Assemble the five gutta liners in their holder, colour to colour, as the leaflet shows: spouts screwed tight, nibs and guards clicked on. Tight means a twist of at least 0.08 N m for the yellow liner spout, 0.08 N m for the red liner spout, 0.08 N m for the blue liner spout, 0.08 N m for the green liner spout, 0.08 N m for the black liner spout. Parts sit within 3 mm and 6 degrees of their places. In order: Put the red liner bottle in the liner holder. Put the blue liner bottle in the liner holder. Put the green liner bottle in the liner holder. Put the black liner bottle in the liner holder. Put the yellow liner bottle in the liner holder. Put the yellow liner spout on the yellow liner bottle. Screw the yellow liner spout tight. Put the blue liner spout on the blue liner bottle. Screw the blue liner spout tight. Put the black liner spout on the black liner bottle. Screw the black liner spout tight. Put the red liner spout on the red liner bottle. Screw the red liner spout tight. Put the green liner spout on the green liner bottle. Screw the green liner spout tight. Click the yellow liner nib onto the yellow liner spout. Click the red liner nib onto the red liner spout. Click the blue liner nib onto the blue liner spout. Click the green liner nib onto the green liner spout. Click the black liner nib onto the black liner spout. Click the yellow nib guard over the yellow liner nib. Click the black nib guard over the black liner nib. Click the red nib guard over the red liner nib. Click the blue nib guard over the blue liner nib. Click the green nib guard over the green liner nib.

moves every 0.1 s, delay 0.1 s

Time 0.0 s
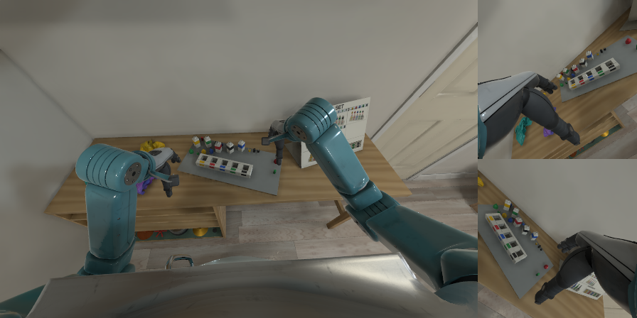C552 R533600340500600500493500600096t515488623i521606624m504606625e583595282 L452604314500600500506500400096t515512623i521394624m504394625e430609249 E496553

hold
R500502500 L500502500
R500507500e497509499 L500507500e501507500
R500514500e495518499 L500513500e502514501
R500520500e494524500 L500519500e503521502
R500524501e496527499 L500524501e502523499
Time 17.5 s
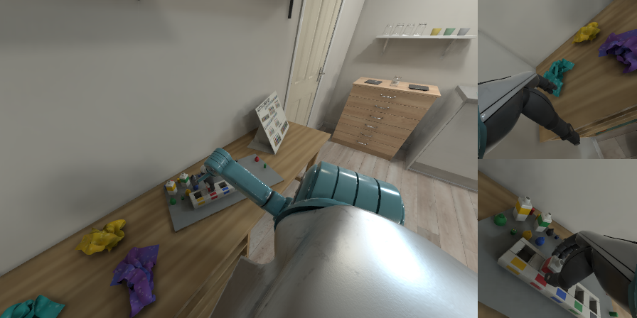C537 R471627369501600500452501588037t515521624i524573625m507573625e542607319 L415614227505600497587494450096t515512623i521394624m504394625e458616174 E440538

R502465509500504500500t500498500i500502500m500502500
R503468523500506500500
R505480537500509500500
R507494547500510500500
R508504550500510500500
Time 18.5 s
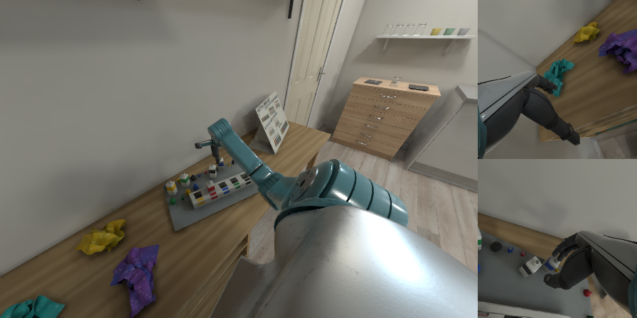C537 R475616401500600499475501597041t515519624i524575625m507575625e530595335 L415614227505600497587494450096t515512623i521394624m504394625e458616174 E440538

R503505521502504500500
R502503511
R501501505501501500500
hold
hold
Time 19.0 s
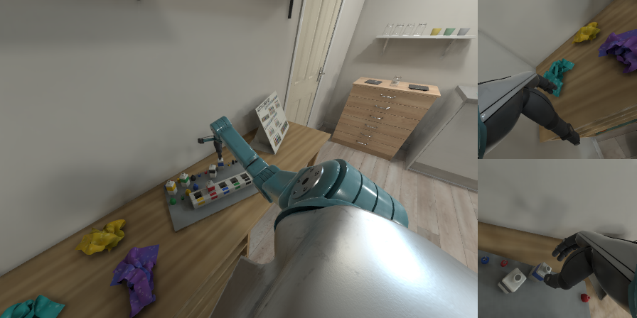C537 R477618414500600500484500599041t515519624i524575625m507575625e527592338 L415614227505600497587494450096t515512623i521394624m504394625e458616174 E440538

hold
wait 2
R500508500
R500516500
R500522500
R499522500t500502500i500497500m500498500
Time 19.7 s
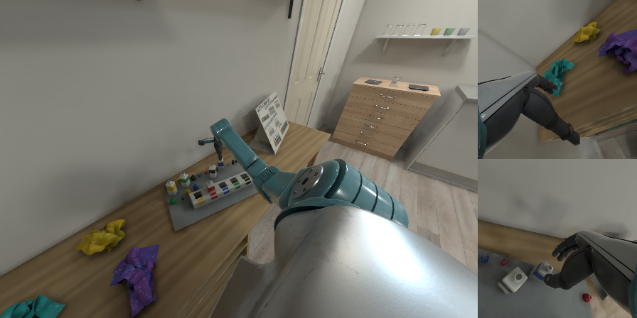C537 R477622414500600500484500599041t515519624i524575625m507575625e527593337 L415614228505600497587494450096t515512623i521394624m504394625e458616174 E440538

R499518500t500508500i500492500m500492500
R500512500t500501500i500499500m500499500
R500507500t500505500i499498500m500498500
R500503500t500501500i500496500m500497500
Rt500503500i500495500
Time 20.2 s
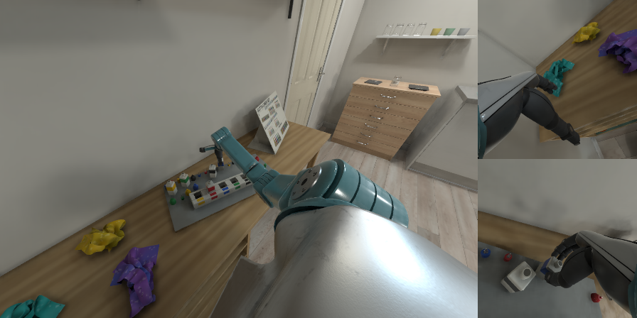C537 R477630414500600500484500599034t515523624i524572625m507572625e527595335 L415614228505600497587494450096t515512623i521394624m504394625e458616174 E440538

Rt500503500i500495500m500495500
Rt500500501i500496500m500496500
Rt500503499i500498499m500499499
Rt501509498i499496499m500497499
R500496500t501514496i499496498m500496498
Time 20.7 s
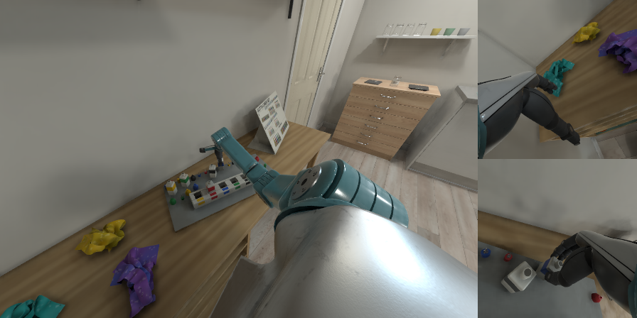C537 R477630414500600500484500599028t515524625i524566626m507566625e527595335 L415614228505600497587494450096t515512623i521394624m504394625e458616174 E440538

R500489500t501512497
R500479499500499500500t501512497i499493498m499494498
R500469498500498500500t501511498
R502464491500495500500
R503466478500491500500
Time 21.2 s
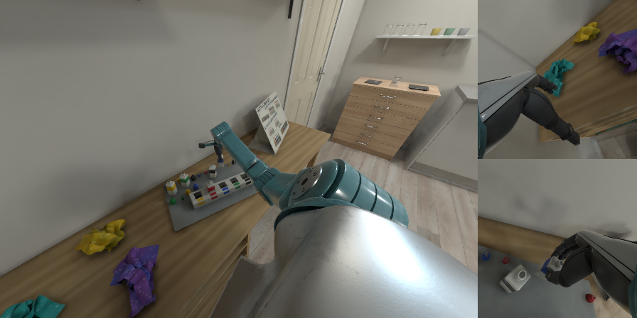C537 R477622414500600500483500598025t515526624i524566625m506567625e528593337 L415614227505600497587494450096t515512623i521394624m504394625e458616174 E440538

R506478465500489500500
R507493457499488500500
R507505453499488500500
R507509451499488500500
R507510453499489499500
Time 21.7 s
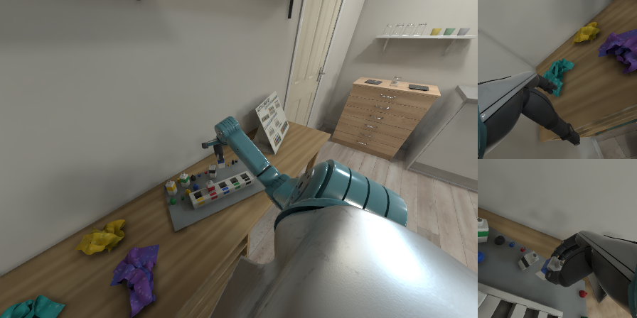C537 R480613396500600501465499594025t515526624i523566625m506566625e538598332 L415614227505600497587494450096t515512623i521394624m504394625e458616174 E440538

R507512458499490499500
R505512468499492500500
R503512480499495500500
R501509490499497500500
R500505496
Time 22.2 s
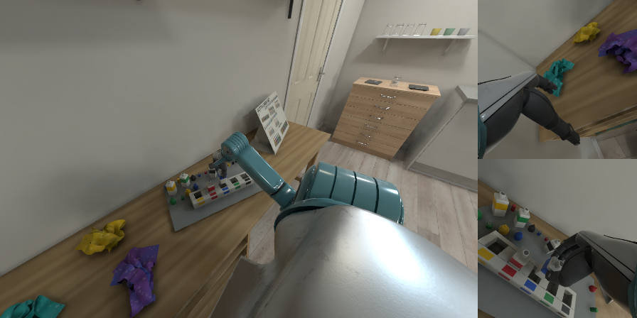C537 R483618378500600501451500587025t515526624i523566625m506566625e548604321 L415614228505600497587494450096t515512623i521394624m504394625e458616174 E440538

R500502499
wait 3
R500500500
hold
hold
R499502499500500499500
R499505499500500498500
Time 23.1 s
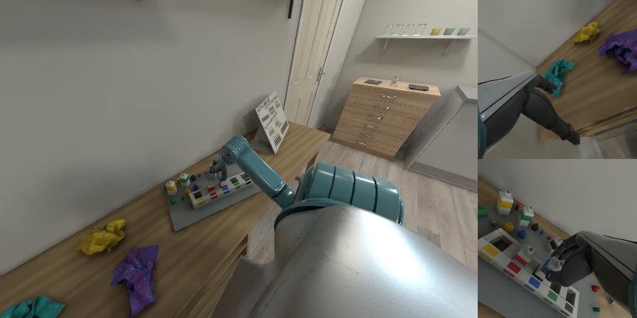C537 R483620377500600500449500586025t515526624i523566625m506566625e549605320 L415614227505600497587494450096t515512623i521394624m504394625e458616174 E440538

R499506500t500512497i500494499
R499507500
R500509500
R501511500
R501511500
